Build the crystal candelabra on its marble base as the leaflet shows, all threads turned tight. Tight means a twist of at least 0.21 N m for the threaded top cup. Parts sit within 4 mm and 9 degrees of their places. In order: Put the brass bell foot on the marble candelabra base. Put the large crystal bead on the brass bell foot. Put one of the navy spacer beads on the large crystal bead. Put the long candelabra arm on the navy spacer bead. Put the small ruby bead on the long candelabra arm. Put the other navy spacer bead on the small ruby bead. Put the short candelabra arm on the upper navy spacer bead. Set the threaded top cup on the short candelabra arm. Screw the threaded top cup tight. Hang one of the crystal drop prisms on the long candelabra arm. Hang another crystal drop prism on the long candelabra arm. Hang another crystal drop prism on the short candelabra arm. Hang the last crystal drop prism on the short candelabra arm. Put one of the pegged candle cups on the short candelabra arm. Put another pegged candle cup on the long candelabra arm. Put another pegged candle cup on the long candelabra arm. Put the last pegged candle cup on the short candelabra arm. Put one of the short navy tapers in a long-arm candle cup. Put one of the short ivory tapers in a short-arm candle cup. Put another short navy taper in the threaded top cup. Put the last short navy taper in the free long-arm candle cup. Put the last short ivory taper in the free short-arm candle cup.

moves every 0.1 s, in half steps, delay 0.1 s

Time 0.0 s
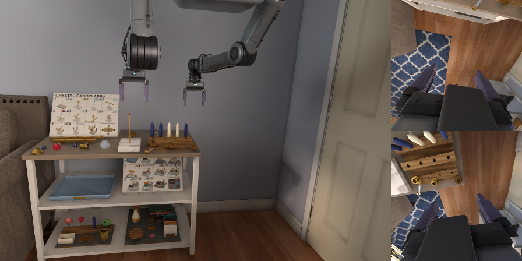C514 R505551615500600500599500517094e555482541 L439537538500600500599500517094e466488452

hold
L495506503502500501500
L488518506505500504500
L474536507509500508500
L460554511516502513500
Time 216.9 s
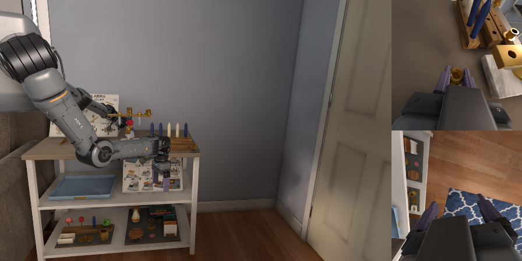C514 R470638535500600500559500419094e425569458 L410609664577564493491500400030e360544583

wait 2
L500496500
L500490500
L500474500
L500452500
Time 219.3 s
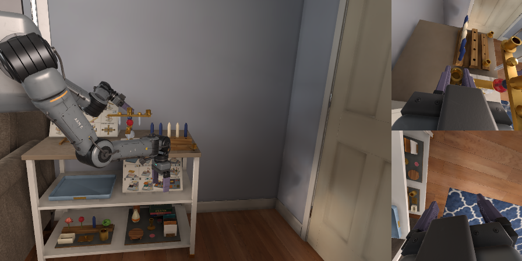C514 R470638535500600500559500419094e425569458 L410571652576564513517500401030e387546557

L497510500501500498500
L497510500
L500510500
L500510500502500501500
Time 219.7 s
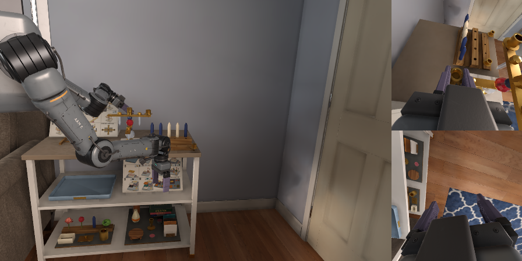C514 R470638535500600500559500419094e425569458 L410573652576564513517501401030e387546557

L500510500
L500512500
L500512500
L500510500
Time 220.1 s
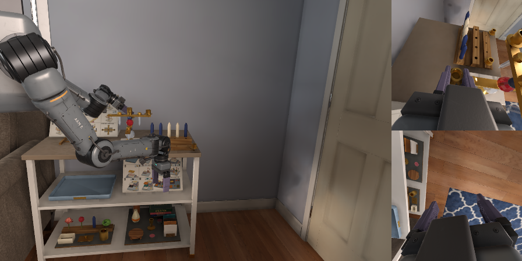C514 R470638535500600500559500419094e425569458 L410576652576564514517501401030e387547556

L500510500
L500512500
L500510500
L500508500
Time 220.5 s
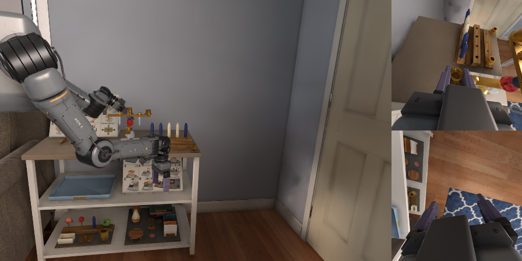C514 R470638535500600500559500419094e425569458 L410579652576564514517501401030e387548556

L499506502
L499504502
hold
hold
L500500500
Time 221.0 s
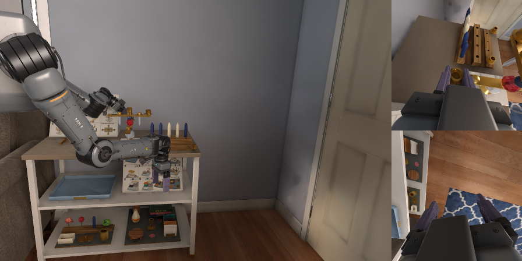C514 R470638535500600500559500419094e425569458 L410579652576564514517501401030e387548556

hold
hold
hold
L500500500500500500521
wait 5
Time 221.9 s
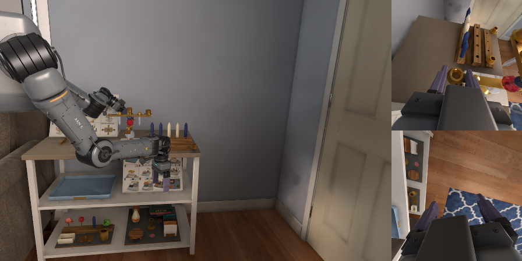C514 R470638535500600500559500419094e425569458 L410579652576564514517501401051e387548556

L498500499
L496498499
L491494498
L483486496
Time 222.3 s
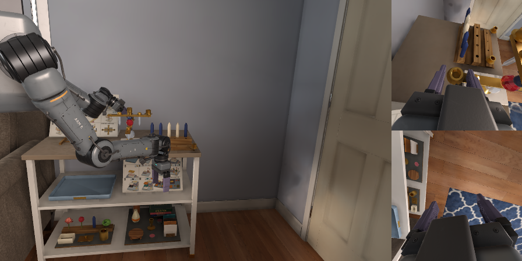C514 R470638535500600500559500419094e425569458 L409579652576564514517501401051e387548556

L477482497
L474478497
L475478495
L481484495
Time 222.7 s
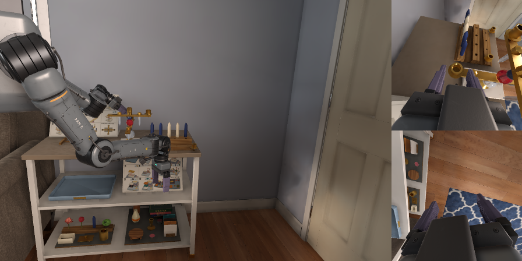C514 R470638535500600500559500419094e425569458 L404574651576564514517502401051e387547557

L487492497
hold
hold
hold
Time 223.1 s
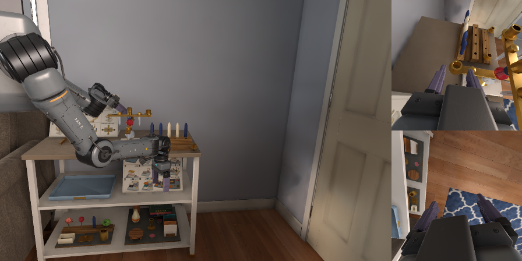C514 R470638535500600500559500419094e425569458 L402573651576564514517501401051e387547557

L501498498
R500494500e500494500 L500492500e500492500
R500484500e500484500 L500486500e500484500
R500476500e500474500 L500478500e500476500
R500470500e500468500 L500470500e500468500
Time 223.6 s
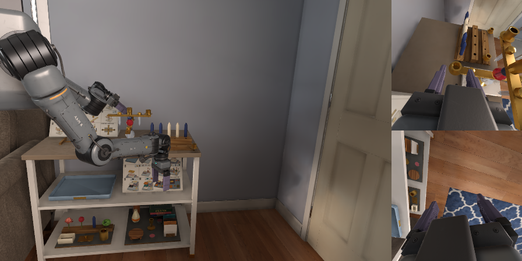C514 R470635535500600500559500419094e425566458 L402570651576564514517501401051e387543557

R500462500e500462500 L500462500e500462500
R500454500e500460500 L500454500e500458500
R500448500e498460499 L500446500e502456501
R500454500e500460500 L502452501e502458501
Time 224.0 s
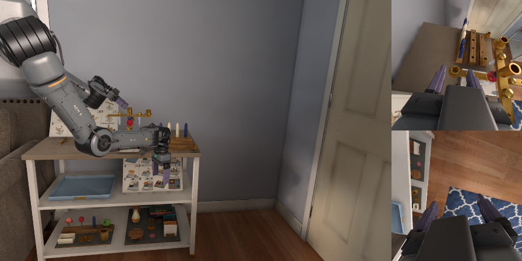C514 R470626535500600500559500419094e425560458 L402561651576564514517501401051e387537557

R500458500e500460500 L502458501e500460500
R500458500e500460500 L500460500e500460500
R500462500e500460500 L500462500e500460500
R500462500e500460500 L500462500e500460500
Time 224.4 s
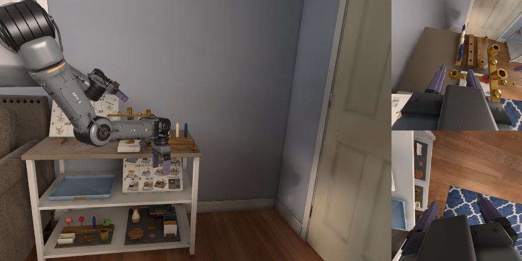C514 R470616535500600500559500419094e425549458 L402551651576564514517501401051e387525557

R500462500e500460500 L500462500e500460500
R500460500e500460500 L500460500e500460500
R500460500e500460500 L500460500e500460500
R500462500e500460500 L500462500e500460500
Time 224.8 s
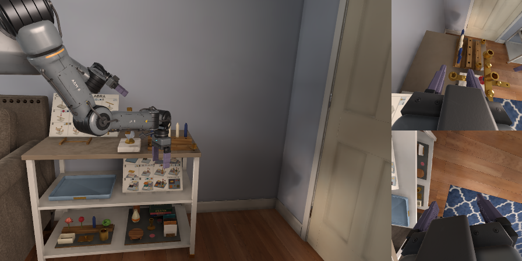C514 R470607535500600500559500419094e425540458 L402542651576564514517501401051e387517557

R500460500e500460500 L500460500e500460500
R500460500e500460500 L500460500e500460500
R500462500e500460500 L500462500e500462500
R500460500e500460500 L500460500e500460500
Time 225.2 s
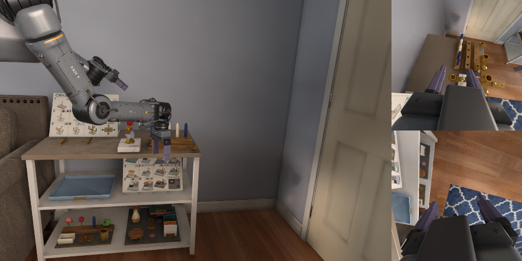C514 R470598535500600500559500419094e425531458 L402533651576564514517501401051e387508557

R500462500e500460500 L500460500e500460500
R500460500e500460500 L500460500e500460500
R500458500e500460500 L500460500e500460500
R500460500e500460500 L500460500e500460500
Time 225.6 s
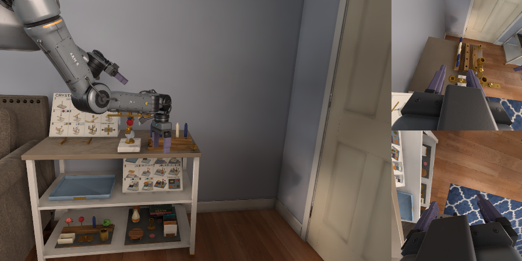C514 R470590535500600500559500419094e425524458 L402525651576564514517501401051e387501557

R500462500e500460500 L500460500e500460500
R500460500e500460500 L500460500e500460500
R500462500e500460500 L500462500e500460500
R500460500e500460500 L500462500e500460500
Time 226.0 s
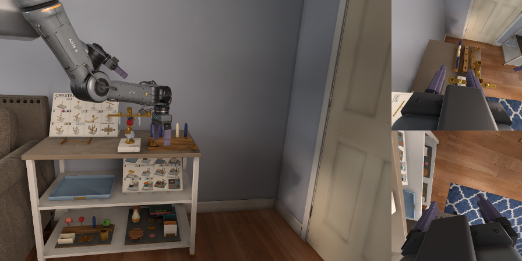C514 R470580535500600500559500419094e425513458 L402515651576564514517501401051e387490557

R500460500e500460500 L500460500e500460500
R500460500e500460500 L500460500e500460500
R500464500e500460500 L500462500e500462500
R500470500e502460501 L500470500e498462499
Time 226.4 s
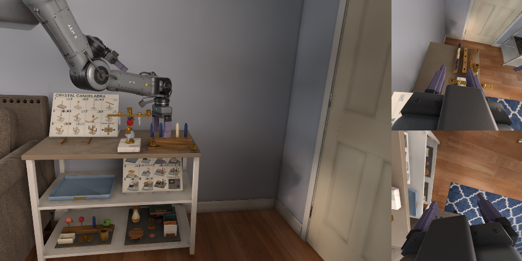C514 R470571535500600500559500419094e425504458 L402506651576564514517501401051e387481557

R500478500e502464501 L500478500e498468499
R500486500e502478501 L500486500e498482499
R500494500
hold
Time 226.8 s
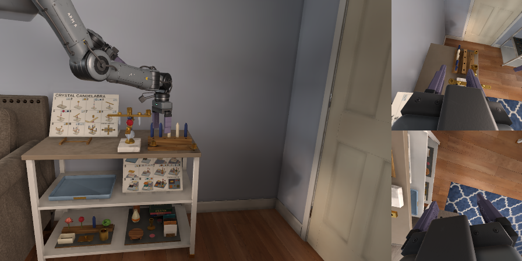C514 R470568535500600500559500419094e425499458 L402503651576564514517501401051e387477557

hold
L500498500
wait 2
B503498500
B507496501
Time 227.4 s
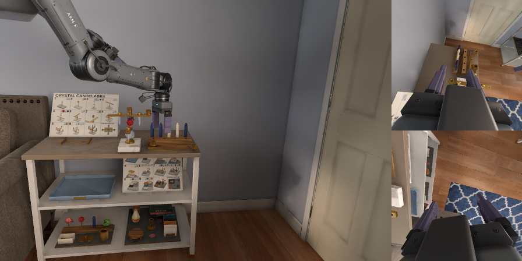C514 R470568535500600500559500419094e425499458 L402503651576564514517501401051e387477557

B512493503
B516490503
B521487504
B525484505
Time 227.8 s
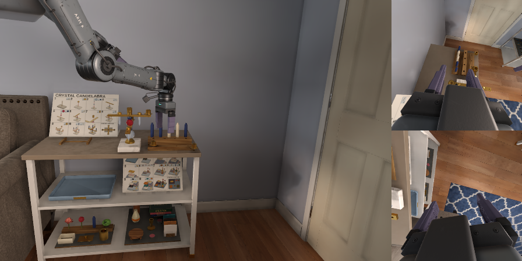C514 R475568537500600500560500420094e431499459 L406503652576564514518501402051e392477558

B530482506
B534480506
B537477507
B541475508
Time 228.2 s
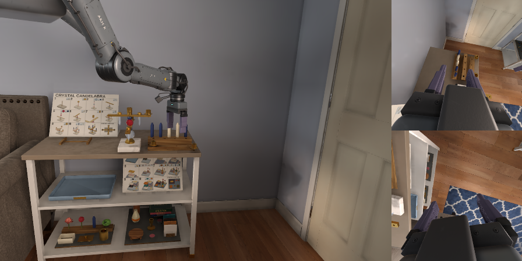C514 R488568540500600500561500421094e446499462 L418503654575564516519501402051e405477560

B545473508
B548471509
B550470510
B553468510
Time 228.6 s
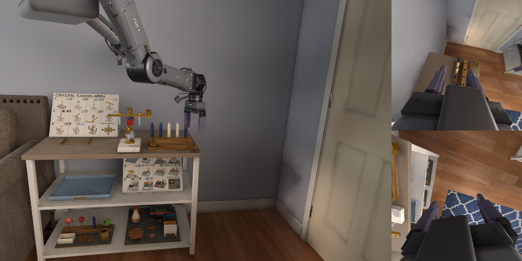C514 R512568546500600500563500423094e475499467 L439503658575564518522501402051e431477564

B555466510
B557465511
B559465511
B561464511
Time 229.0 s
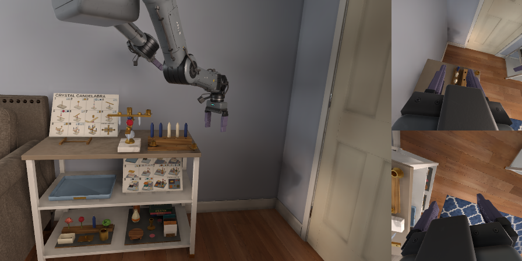C514 R539568554500600500566500425094e504499474 L461503663574564520525501403051e457477569

B562463512
B562462512
B562462512
B562463512
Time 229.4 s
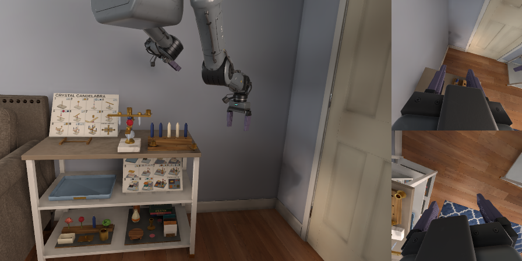C514 R567568563500600500568500427094e536499482 L486503670573564523529501404051e486477576

B562463511
B561463511
B560464512
B559465511
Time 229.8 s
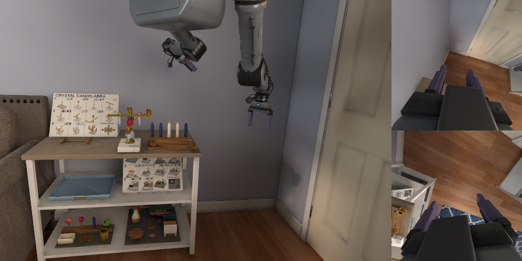C514 R592568573500600500571500429094e559499489 L507503676573564525532501405051e507477581

B557466510
B554467510
B552468510
B549470510
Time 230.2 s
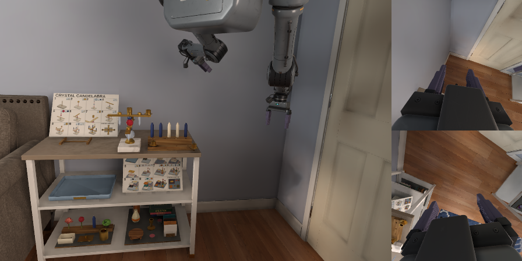C514 R618568583500600500573500432094e588499499 L530503684572564528535501406051e532477589

R500500500 L500500500 B547472509
B543474508
B539476507
B536478507
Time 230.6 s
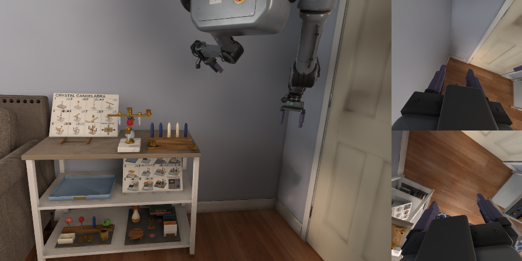C514 R639568593500600500575500434094e611499508 L548503691571564530538501407051e553477596

B532481506
B528483505
B524486505
B519488504
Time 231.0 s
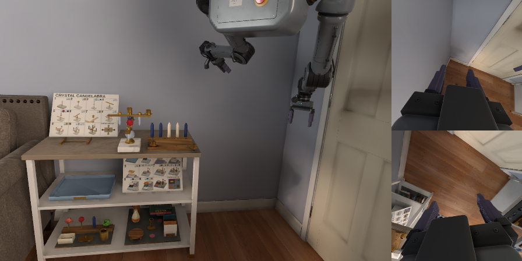C514 R654568600500600500576500435094e630499515 L562503697570564531539501408051e570477602

B514491503
B510494502
B506497501
hold
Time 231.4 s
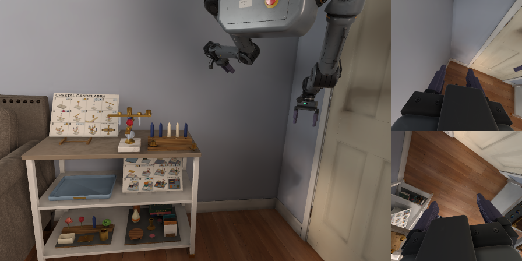C514 R660568603500600500577500436094e635499517 L566503699570564532540501408051e574477604

hold
hold
hold
hold
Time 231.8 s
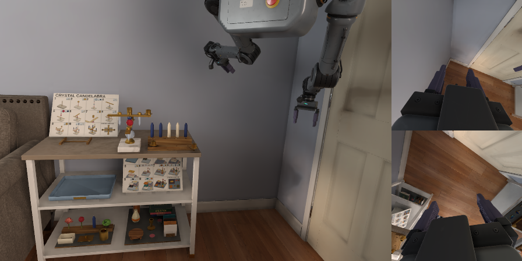C514 R660568603500600500577500436094e635499517 L566503699570564532540501408051e574477604

L487510500501500506500
L473524499501498514500
L453542498503496525500
L437560495502496535500
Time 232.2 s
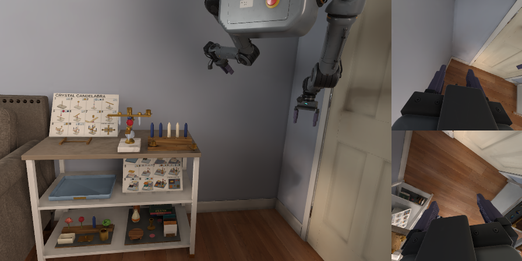C514 R660568603500600500577500436094e635499517 L562507699565569533541505409051e570482602

L421578490503500547500
L413588483505502553500
L415594475504506555500
L423596465504512555500
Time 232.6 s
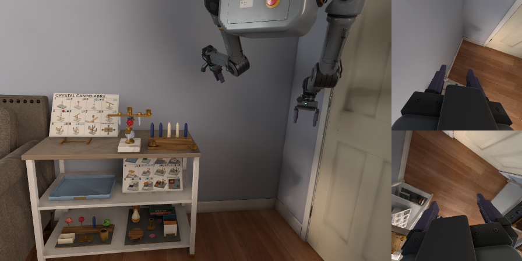C514 R660568603500600500577500436094e635499517 L545524696536587535535522409051e552499592

L433596456504516555500
L445596447502520551500
L455596438500524544500
L462594430497526539500
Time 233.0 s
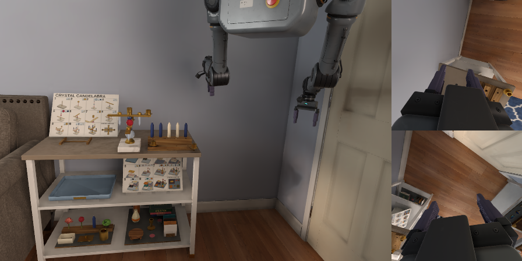C514 R660568603500600500577500436094e635499517 L531546686503594534511534407051e526509576

L468590422495526532500
L472586418493526528500
L474580415493526525500
L477574411492526522500e430488446
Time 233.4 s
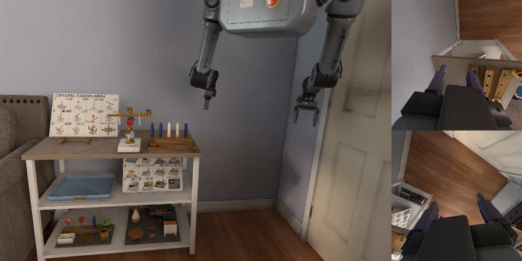C514 R660568603500600500577500436094e635499517 L524565668487594531484529406051e505508562

L478570407490526518500e442484448
L476568403487524516500
L473564400487522513500
L474560399488522511500
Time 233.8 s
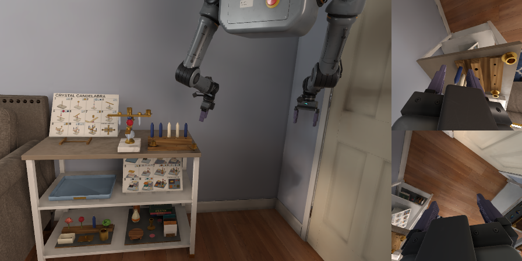C514 R660568603500600500577500436094e635499517 L519581647479594527462518409051e492504551

L474556396487520510500
L472554398485518509500
L475546407487516507500
L479538421489514507500
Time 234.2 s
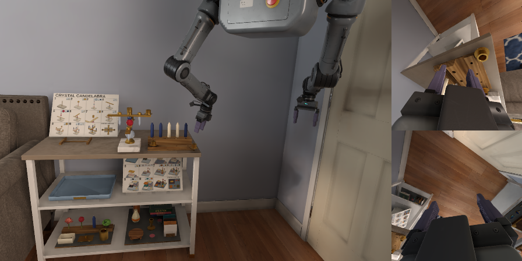C514 R660568603500600500577500436094e635499517 L513593624476595521448506415051e482498544

L485526446492510504500
L491514470
L497508485497502500500
L499504492
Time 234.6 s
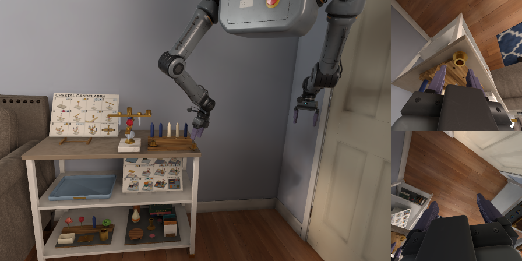C514 R660568603500600500577500436094e635499517 L510598614475595518443501418051e480496542

hold
L498500499
hold
hold
hold
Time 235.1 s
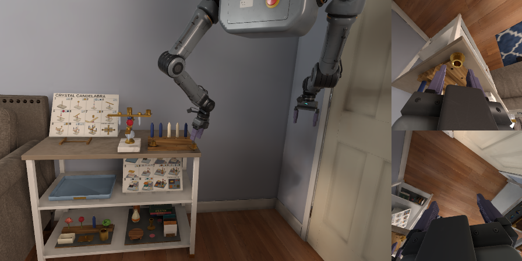C514 R660568603500600500577500436094e635499517 L509599613475595518443500418051e479496542

L497510503e507506498
L493520505
L492532506
L490540510
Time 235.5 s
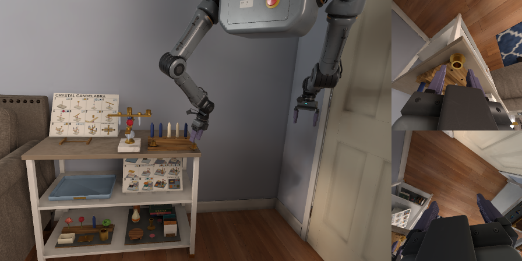C514 R660568603500600500577500436094e635499517 L508603614475595518443500418051e481497543

L490538510
L491530505
L493520502
L497512503
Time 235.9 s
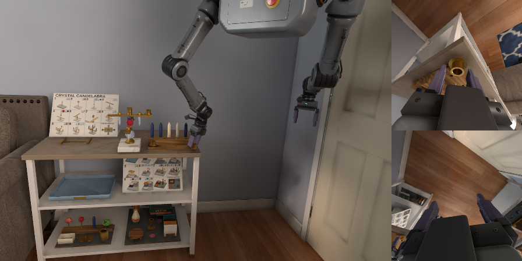C514 R660568603500600500577500436094e635499517 L506610615475595518443500418051e483499546

hold
hold
hold
L498500499500502500466
hold
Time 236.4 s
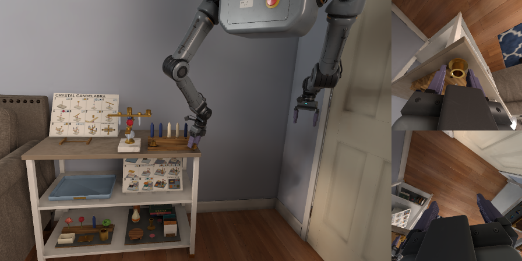C514 R660568603500600500577500436094e635499517 L506610615475595518443500418051e483499547

L500500500500500500500
hold
hold
hold
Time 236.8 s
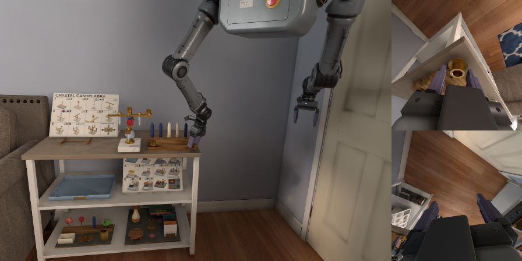C514 R660568603500600500577500436094e635499517 L506610615475595518442500418036e483499547

hold
hold
hold
L500496500
L497488497500498500500
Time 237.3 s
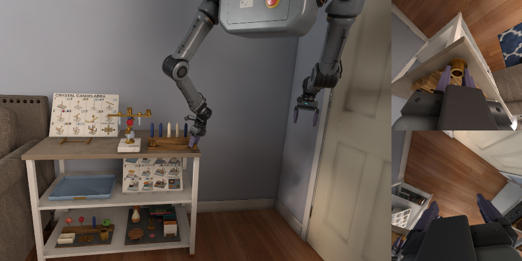C514 R660568603500600500577500436094e635499517 L506610615475595518442500418030e483499547

L482478493500492500500
L466472488500486497500
L445466479498478496500
L429462473498470496500
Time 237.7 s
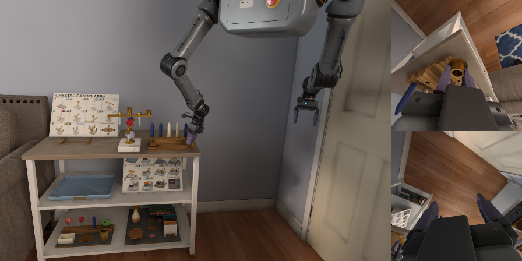C514 R660568603500600500577500436094e635499517 L501605613475596516449501414030e482498543

L414460469499464494500e513490430
L405460464499462494500e526494433
L402462462498460496500e533498444
L401462463498458499500e536504459
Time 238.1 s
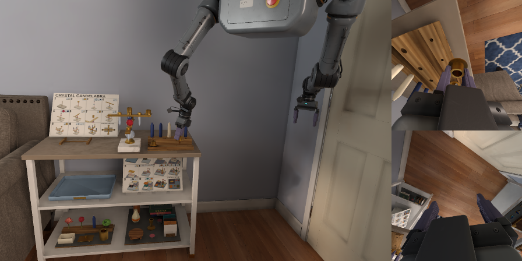C514 R660568603500600500577500436094e635499517 L482596606476597508474501403030e484495528

L403460465497458500500e537510473
L403460465497458500500e536514488
L401460463499458502500e533518501
L401460463499460502500
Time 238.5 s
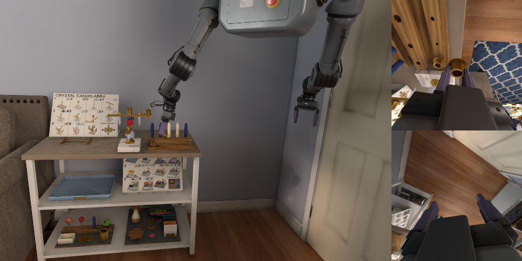C514 R660568603500600500577500436094e635499517 L460588598476597498506500400030e492497522

L401460463497460503500
L403460465497458503500
L403460465497458503500
L404464463498460506500
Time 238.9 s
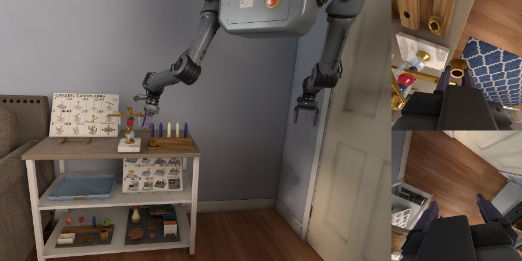C514 R660568603500600500577500436094e635499517 L438579589476597490537499407030e497501526

L413470468498464506500
L426476473498468506500
L450484482499478504500
L470492489497488503500
